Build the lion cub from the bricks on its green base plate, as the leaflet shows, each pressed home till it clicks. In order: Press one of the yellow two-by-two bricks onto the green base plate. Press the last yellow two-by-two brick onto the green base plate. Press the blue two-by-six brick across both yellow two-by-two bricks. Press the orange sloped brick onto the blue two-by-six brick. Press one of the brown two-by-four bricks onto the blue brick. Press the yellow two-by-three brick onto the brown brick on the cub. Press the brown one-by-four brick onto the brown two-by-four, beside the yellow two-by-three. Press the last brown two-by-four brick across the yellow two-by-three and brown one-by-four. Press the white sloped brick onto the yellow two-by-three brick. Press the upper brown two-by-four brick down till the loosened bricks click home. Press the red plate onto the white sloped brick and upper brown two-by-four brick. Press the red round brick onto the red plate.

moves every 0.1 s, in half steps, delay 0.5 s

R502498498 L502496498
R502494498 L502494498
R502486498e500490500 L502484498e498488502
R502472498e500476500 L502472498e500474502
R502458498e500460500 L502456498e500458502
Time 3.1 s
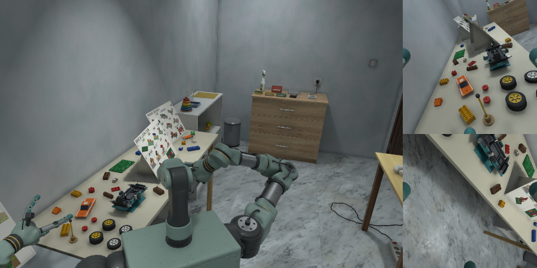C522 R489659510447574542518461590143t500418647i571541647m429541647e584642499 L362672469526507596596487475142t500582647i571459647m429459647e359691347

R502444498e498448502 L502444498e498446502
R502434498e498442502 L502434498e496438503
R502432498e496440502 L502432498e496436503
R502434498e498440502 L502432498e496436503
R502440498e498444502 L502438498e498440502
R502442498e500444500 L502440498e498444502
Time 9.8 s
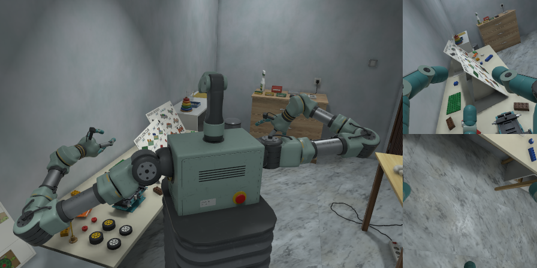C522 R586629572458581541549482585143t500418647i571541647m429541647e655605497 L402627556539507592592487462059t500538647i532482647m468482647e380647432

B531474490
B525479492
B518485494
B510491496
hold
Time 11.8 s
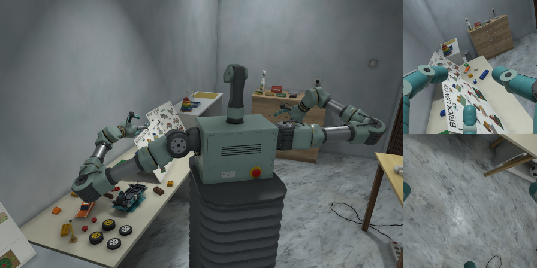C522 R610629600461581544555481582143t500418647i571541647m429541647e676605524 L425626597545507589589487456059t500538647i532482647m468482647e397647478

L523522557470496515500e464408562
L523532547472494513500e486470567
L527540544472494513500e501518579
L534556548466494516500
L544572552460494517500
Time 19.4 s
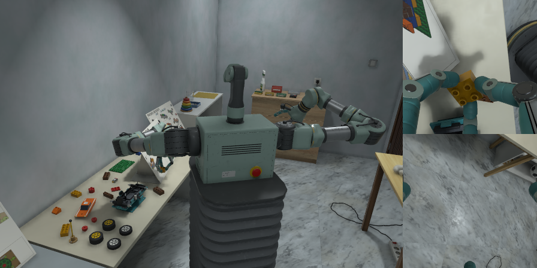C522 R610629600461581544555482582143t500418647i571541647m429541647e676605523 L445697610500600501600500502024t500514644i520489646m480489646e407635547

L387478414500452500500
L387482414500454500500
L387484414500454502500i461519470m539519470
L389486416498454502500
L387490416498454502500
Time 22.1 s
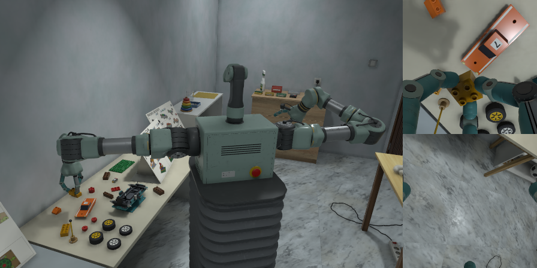C522 R610629600461581544555482582143t500418647i571541647m429541647e676604523 L352690541498600497531503595024t500514644i520489646m480489646e388610485

hold
B502499500
B506498500
Lt500478487i459518468m541518468 B513495500
B521493500
B529490500
B535488500
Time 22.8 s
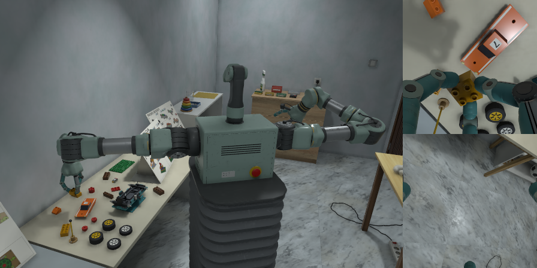C522 R610629600461581544555481582143t500418647i571541647m429541647e676604524 L353690542498600497532503595024t500514644i520489646m480489646e388610485

B541485500
B547484500
B552482500
B556481500
B559479500
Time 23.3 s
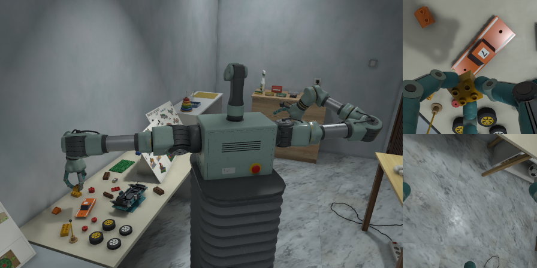C522 R612628612461581544555481582143t500418647i571541647m429541647e678604536 L354690553498600498532503595024t500514644i520489646m480489646e389610497

B562478500
B564477500
Lt500479488i458517467m541518467 B565477500
B565477500
B565477500
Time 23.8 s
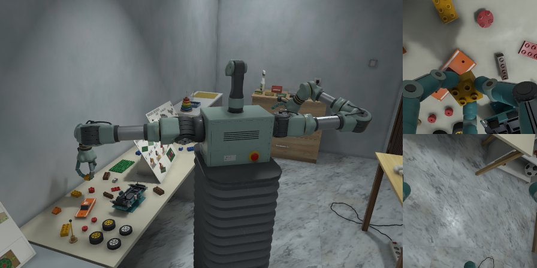C522 R616629644461581544555481582143t500418647i571541647m429541647e682604564 L359690585498600497531503595024t500514644i520489646m480489646e393610525

Li459517468m541517468 B564478500
B561479500
B558480500
B554481500
B549482500
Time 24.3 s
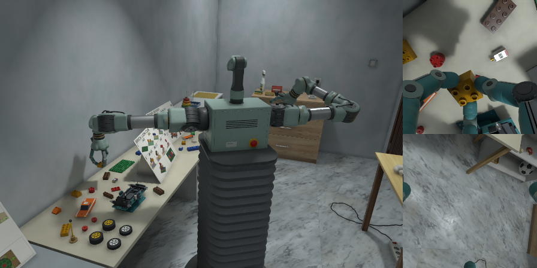C522 R621629679461581544555482582143t500418647i571541647m429541647e687604599 L364690620498600497531503595024t500514644i520489646m480489646e398610560

B544484500
B538487500
B532489499
B525491499
B518494500
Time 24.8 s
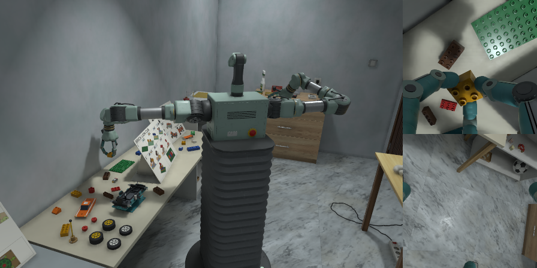C522 R625629706461581544555482582143t500418647i571541647m429541647e691604629 L368690647498600497531503595024t500514644i520489646m480489646e403610590

Lt500480489i458517468 B510497501
hold
hold
hold
hold
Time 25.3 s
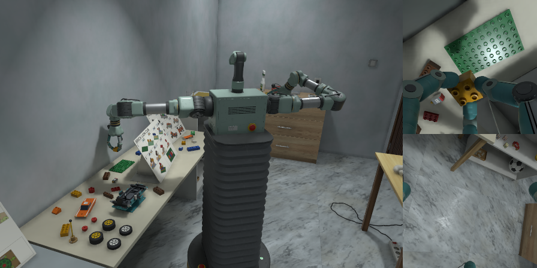C522 R628629723461581544555482582143t500418647i571541647m429541647e694604644 L371689664498600497532503595024t500514645i520489646m480489646e405609606

hold
hold
hold
hold
hold
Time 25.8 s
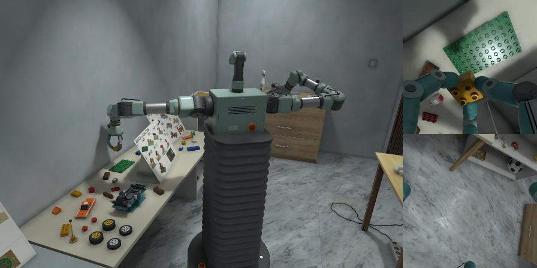C522 R628628722461581544555481582143t500418647i571541647m429541647e694604646 L370690663498600497531503595024t500514645i520489646m480489646e405610607

hold
hold
hold
L502520498
L504546497
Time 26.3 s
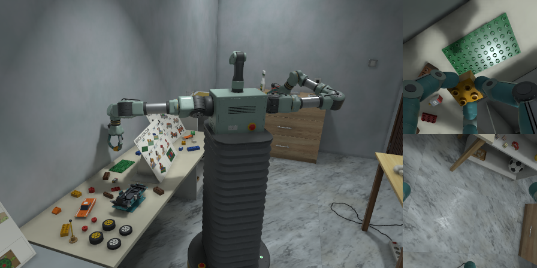C522 R628629722461581544555482582143t500418647i571541647m429541647e694604646 L370690664498600497531503595024t500514645i520489646m480489646e405610607

L507578495t500481490m542517468
L506594497
L504600497
L504598497
L502582496
